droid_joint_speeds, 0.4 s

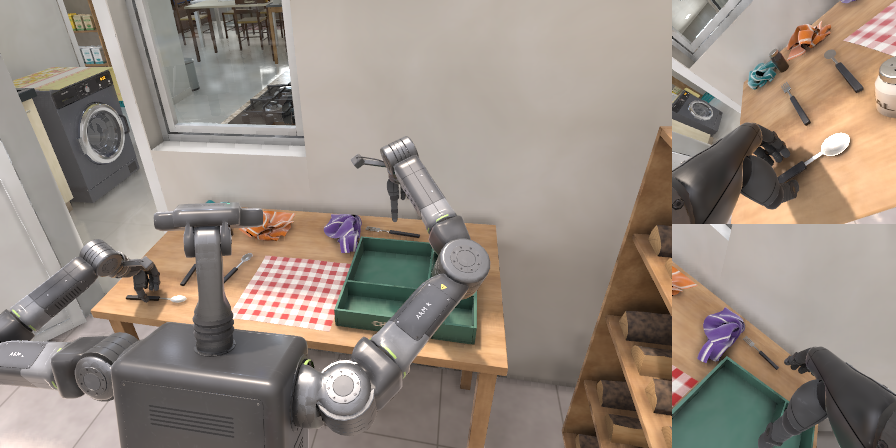R joints 126 37 -78 69 75 -85 31, 701 -248 971, 0 0 -100, 100 0 0, 96, tips 15 -12 123, 21 106 124, 4 106 125, -13 107 122, -28 104 102. L joints 0 81 31 122 70 -73 33, 477 418 786, 0 0 -100, -100 -6 0, 34, tips 15 -22 124, 21 -71 125, 4 -71 125, -12 -72 122, -28 -74 109. Torso joints 94. Base. Camera -382 -347 1605, 82 21 -53, 20 -98 -6

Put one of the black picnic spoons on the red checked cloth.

[0.00, 0.00, 0.00, 0.00, 0.00, 0.00, 0.00, 0.00, 0.000, 0.000, 0.000, 0.000, 0.000, 0.000, 0.000, 0.000, 0.000, 0.000, 0.000, 0.000, 0.000, 0.000, 0.000, -0.02, -0.01, -0.03, 0.01, -0.03, 0.03, 0.01, 0.64, 0.000, 0.000, 0.000, 0.000, 0.000, 0.000, 0.000, 0.000, 0.000, 0.000, 0.000, 0.000, 0.000, 0.000, 0.000, 0.000, 0.000, 0.000, 0.000]
